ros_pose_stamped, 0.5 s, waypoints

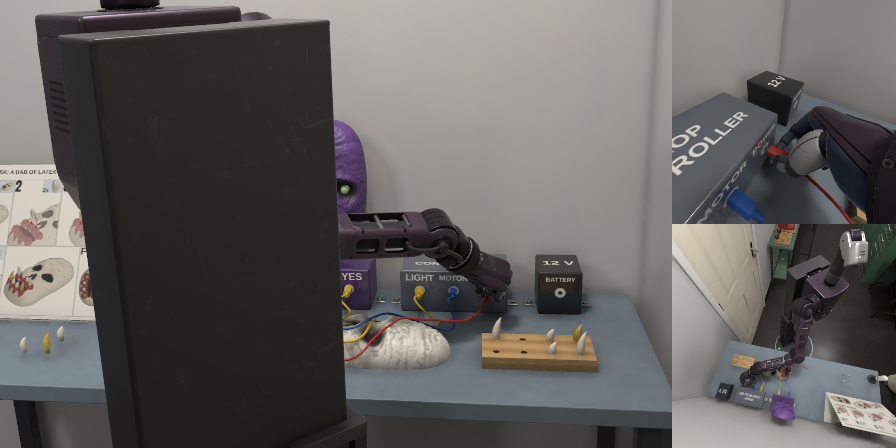R 157 -645 849, 40 -33 -85, -63 -77 0, 2, tips 13 28 104, 15 47 105, 6 37 54, -8 35 48, -18 34 44. Base. Camera -813 347 1390, 79 -55 -28, -58 -81 -5
pose: {position: {x: 0.1571, y: -0.6446, z: 0.8486}, orientation: {x: 0.906, y: -0.324, z: 0.256, w: 0.092}}
gripper: {position: 0.0015}
thumb: {thumb_x: 0.0133, thumb_y: 0.0282, thumb_z: 0.1041}
index: {index_x: 0.0146, index_y: 0.0474, index_z: 0.1054}
middle: {middle_x: 0.0058, middle_y: 0.0372, middle_z: 0.0542}
ring: {ring_x: -0.0084, ring_y: 0.0353, ring_z: 0.0484}
little: {little_x: -0.0182, little_y: 0.0341, little_z: 0.0442}
base: {forward: 0.0000, left: 0.0000, turn_left: 0.000}

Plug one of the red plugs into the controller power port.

pose: {position: {x: 0.1662, y: -0.6481, z: 0.8473}, orientation: {x: 0.897, y: -0.349, z: 0.253, w: 0.098}}
gripper: {position: 0.0000}
thumb: {thumb_x: 0.0181, thumb_y: 0.0603, thumb_z: 0.0874}
index: {index_x: 0.0206, index_y: 0.0154, index_z: 0.0854}
middle: {middle_x: 0.0058, middle_y: 0.0382, middle_z: 0.0530}
ring: {ring_x: -0.0085, ring_y: 0.0359, ring_z: 0.0476}
little: {little_x: -0.0182, little_y: 0.0351, little_z: 0.0432}
